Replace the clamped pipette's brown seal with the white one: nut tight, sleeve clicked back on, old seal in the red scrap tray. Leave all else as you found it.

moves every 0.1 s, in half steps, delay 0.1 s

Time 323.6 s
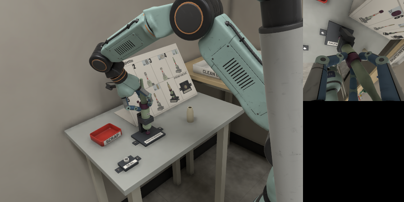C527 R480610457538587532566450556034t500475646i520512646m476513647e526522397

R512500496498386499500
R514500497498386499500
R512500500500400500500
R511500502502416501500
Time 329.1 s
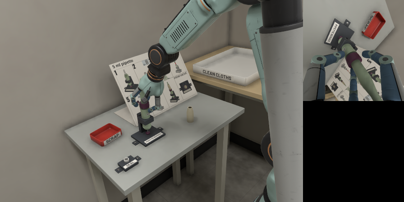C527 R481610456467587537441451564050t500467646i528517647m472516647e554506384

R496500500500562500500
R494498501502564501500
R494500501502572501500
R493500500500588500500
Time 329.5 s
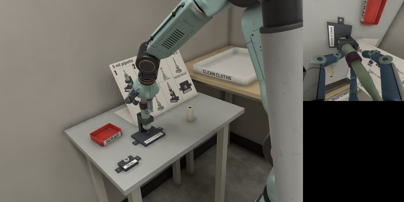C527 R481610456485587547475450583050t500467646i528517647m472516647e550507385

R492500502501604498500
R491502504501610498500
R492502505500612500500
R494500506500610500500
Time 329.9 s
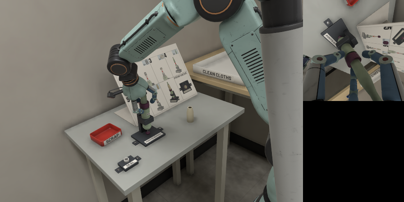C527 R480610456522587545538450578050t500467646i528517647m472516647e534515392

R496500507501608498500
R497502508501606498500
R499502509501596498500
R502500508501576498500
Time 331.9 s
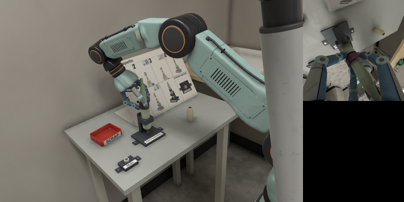C527 R480610457550587494586450490036t500473646i522512646m478513647e517538410

R498496496500458500500
R500496493500432500500i484490492
R501498491500410500500
R504498490501394498500
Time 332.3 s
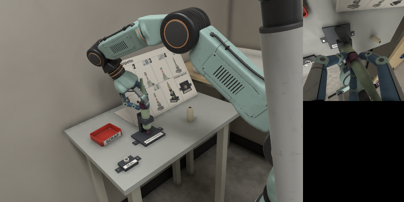C527 R480610457549587508586451515035t500474645i520513646m477513647e519532405

R505498492501388498500
R507498493498390499500t500510497m519491491
R509498494498390499500
R510498495500386500500
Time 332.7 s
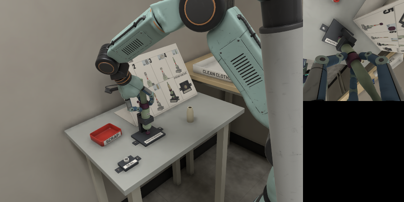C527 R480610456528587541549450572035t500474645i520512646m477513647e532517393

R511500497500388500500m520492490
R510500499501404498500
R509498501501424498500i485492492m519492491
R506500501500436500500
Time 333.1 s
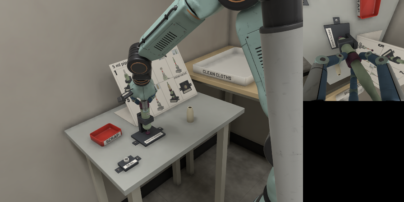C527 R481609456489587549481450585035t500474646i521512646m477514647e548508386

R506500501500440500500
R507498504500446500500
R504498505500450500500
R504498505502452501500i484491492m520489490
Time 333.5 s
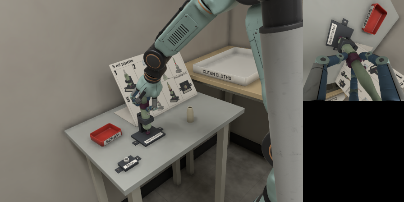C527 R481610456469587538446451568035t500475645i521513646m477515647e554506384

R506500506502452501500m519490491
R504500505500446500500
R503498507500438500500i484492493m519490491
R502498508501432503500i483492492m518490491
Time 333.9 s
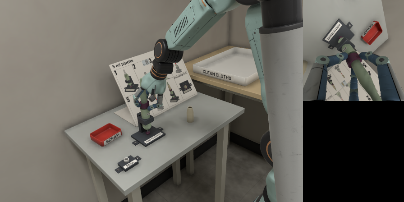C527 R482610456457587524424451543035t500475645i521513646m478515647e554506385

R500498507501426503500m519490491
R499498509499408502500
R498500511499394502500
R495500511499388502500
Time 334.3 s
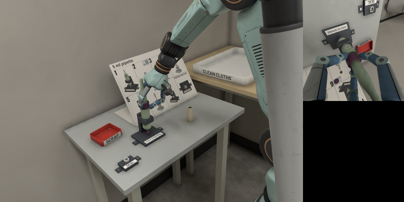C527 R482609457451587497413451495035t500475646i520513646m478514647e550510395

R494498510499388502500
R492500509499388502500
R491500506499390502500
R490500505499392502500i484493492
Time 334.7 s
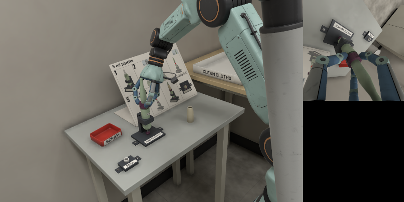C527 R482609457470587461446451432035t500475646i521513646m478514647e541522412

R489500503497402501500
R490500501497424501500
R493498500497446501500i482493492
R496498500498474499500
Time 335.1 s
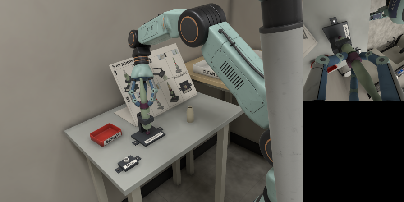C527 R481609458502587450504450413035t500475646i521513646m478515647e530535421

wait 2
Rt500506498i488495495m512494495
Rt500501499i497499499m503499499
Rt500498500i501501500m499501500
Rt500497500i503502500m497502500
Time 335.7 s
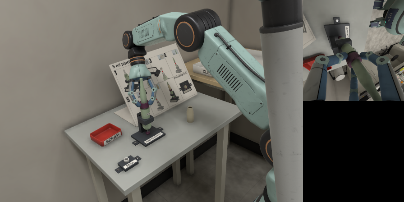C527 R481609458508587451514450414037t500474646i522514647m478515647e528538421

Rt500495501i505503500m495503500
Rt500494501i505503500m495502500
R501500498500500500500t500497501i504502500m497500500
Ri501500499
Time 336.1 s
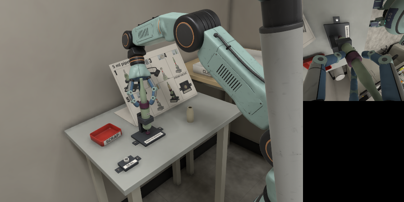C527 R480609458508587451513450414048t500468646i528517647m473517647e528538422

R502500501500506500500
R502502501500528500500i500499500
R504500500500554500500t500499500
R508498498500580500500
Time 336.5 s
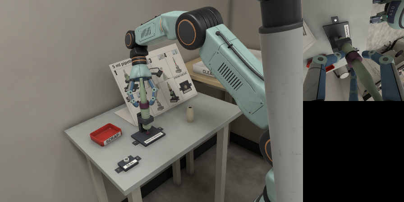C527 R480609458501587450501450413048t500468647i528516646m472517647e529536421

R509498496500598500500
R508498495502606501500
R508500495503610499500
R507500493501610498500
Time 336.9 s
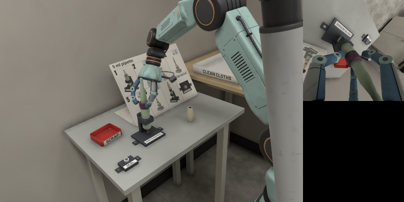C527 R481609457466587463442450436049t500467647i528516647m472517647e540523413

R505500492500610500500
R504500490500612500500
R503500492501604498500
R499498494501586498500
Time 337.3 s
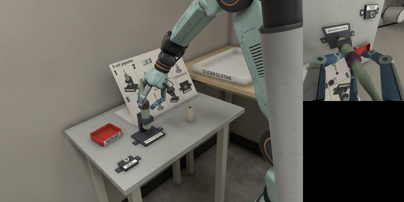C527 R482609457450587500413450502049t500467647i528516647m472517647e550510396

R498500496501570498500
R498500496501566498500
R498500496500558500500
R496500495502552501500
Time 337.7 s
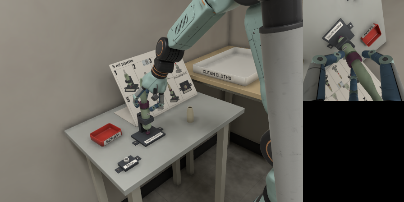C527 R482609456458587526426451546049t500467647i528516647m472517647e554506386

R497500498500550500500
R497500498500550500500
R497500498500552500500
R497500498500558500500
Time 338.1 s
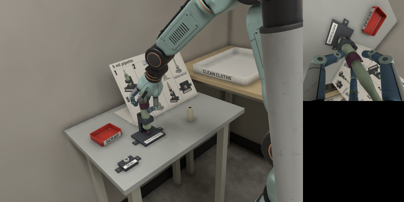C527 R481609456471587540448450569049t500467647i528516647m472517647e554506384

R496500500500564500500
R494500501502566501500
R493498503502582501500
R492498502500600500500
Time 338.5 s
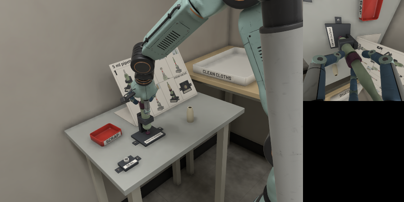C527 R481609456493587549488450586049t500467647i528516647m472517647e549508386

R491500504501608498500
R491502504501612498500
R492502505502612501500
R496502507503612499500
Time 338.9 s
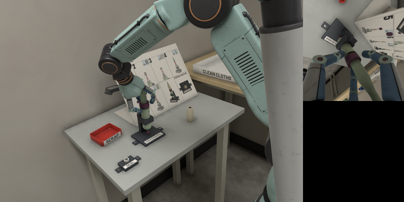C527 R480609456531587538555450568049t500467647i528516647m472517647e532517393

R497500508501606498500
R499500509500600500500
R500500507500584500500
R501500506500560500500
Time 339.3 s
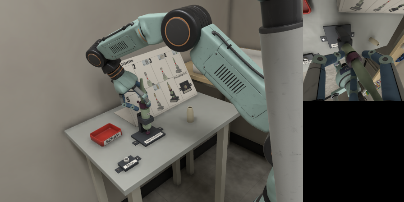C527 R480609457549587505586450508049t500467647i528516647m472517647e519532405

R501500503500534500500
hold
hold
hold
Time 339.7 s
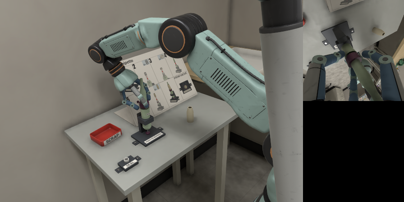C527 R480609457549587494586450490049t500467647i528516647m472517647e517538410

Rt500505500i495498500m505497500
hold
Rt500505500i495497500m505497500
Rt500505500i495497500m505496500
Rt500503500i495497500m501499500
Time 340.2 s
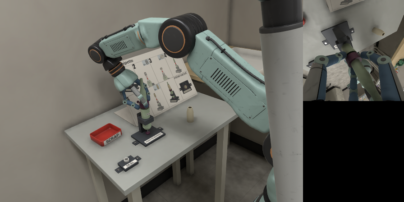C527 R480609457549587494586450490040t500472647i524514647m476514647e517537410

Rt500502499i498499499m503498498
Rt500507497i492495496m510494495
Rt500511496i488493494m515491494
R501500498500492500500m514492494
R500500496501470498500t500509497
R501500494499444497500t500509497i488494495m514492494
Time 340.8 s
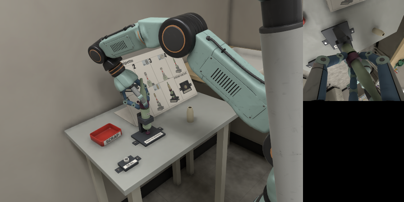C527 R480609457549587495586450492035t500474646i522512646m477513647e517537409

R503500492498418499500t500511496i486492494m516492493
R505500492498400499500t500512496i485491493m518491492
R508500491500390500500t500512495i484491492m519491491
R507500493500390500500
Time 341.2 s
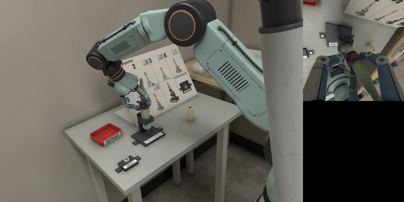C527 R480609456544587523576450541035t500475646i521512646m477512647e522526400

R510500495498390499500
R509500496498390499500
R511500497498386499500
R510500499500398500500
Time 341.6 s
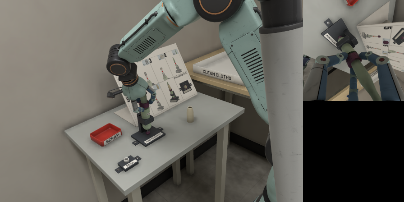C527 R480609456512587548521450584034t500475646i521513646m477512647e539512389

R509498501500418500500
R508500503500434500500t500511496i484490492m519492492
R506500501497438501500
R505500503497444501500t500509497i486492494m517493493
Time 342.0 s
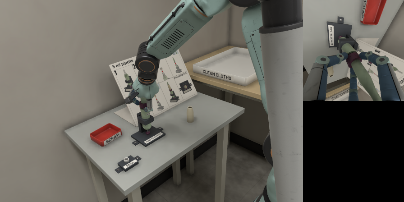C527 R481609456480587546465450579034t500475646i521513646m477513647e551507384

R504500505500450500500t500510497i485491493m519491492
R505500503500452500500t500511496i484491492m519491491
R504500505500450500500
R502500504500448500500t500510496m518491492
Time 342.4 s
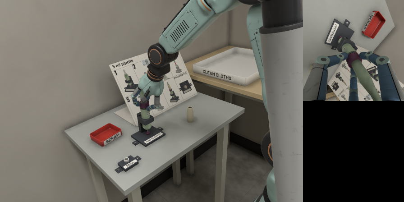C527 R482609456464587534437451560034t500476646i522513646m478514647e554506384

R502500504500444500500i483491492m519491492
R501500506500434500500m518491492
R501500506500428500500
R500500507500416500500t500509497i484492493m517492493
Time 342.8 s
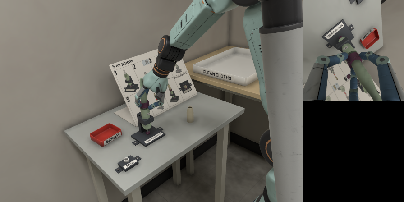C527 R482609456453587515417451528034t500476646i522513646m478514647e553507388

R497500508499398502500t500508497i486493494m516493493
R496500510499390502500t500507497i487493494m515494494
R495500508499388502500t500510497i486493494m517494493
R493500507499388502500t500511496i484492493m518493492
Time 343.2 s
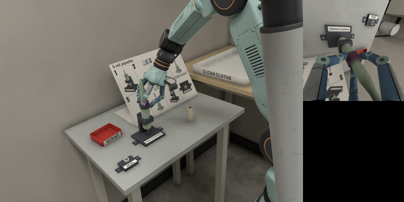C527 R482609457455587480420451466035t500475646i522513646m478513647e547514402

R492500505499388502500t500512495i483492492m519492491
R491500504499394502500m519492492
R490502501500398500500
R491502499500416500500
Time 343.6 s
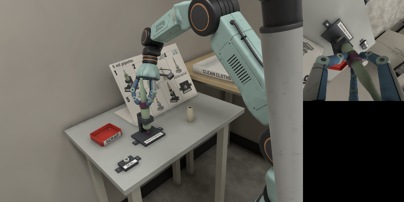C527 R481609458484587453471450418034t500475646i522512646m478513646e536529418

R494502499500436500500
R497502498500464500500
hold
R499502497500498500500
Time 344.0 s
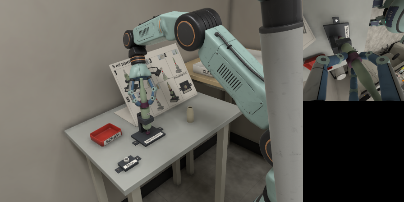C527 R481609458508587451513450414034t500476646i522512646m478514646e528537421

hold
Rt500509497i484493493m516493493
Rt500504499i493497498m507497498
Rt500499500i501500500m499500500
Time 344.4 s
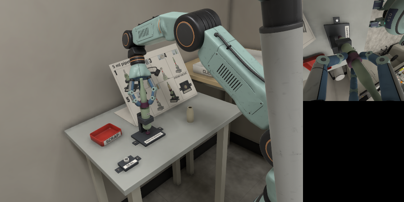C527 R481609458508587451514450414034t500475646i522512646m478514646e528537421

Rt500497500i502501500m498501500
Rt500496500i503502500m497502500
hold
hold
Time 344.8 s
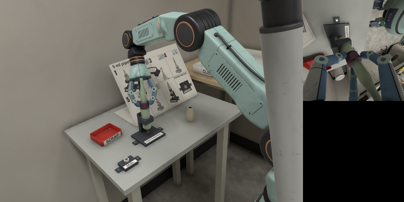C527 R481609458508587451514450414041t500472646i525514647m476515647e528537421

hold
R500498500
R500484500
R500466500503500499500
R501466498515500502500i501500500
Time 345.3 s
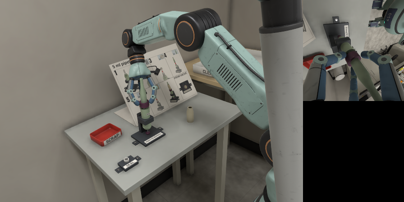C527 R481607458508587451513450414043t500471646i526515647m474516647e528537421

R500476496529500506500m499500500
R500484493536500506500t500499501i501501500
R500490493537500504500
R501492494537498504500
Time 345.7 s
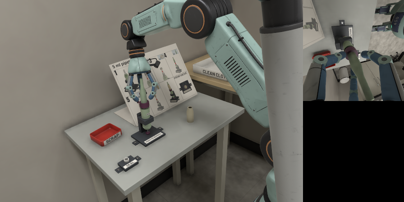C527 R481602457505596471515471406045t500470646i527515647m474516647e532527412

R501494494535498505500t500499500
R500494496530500505500
R500496496523500505500
R499498497514500504500
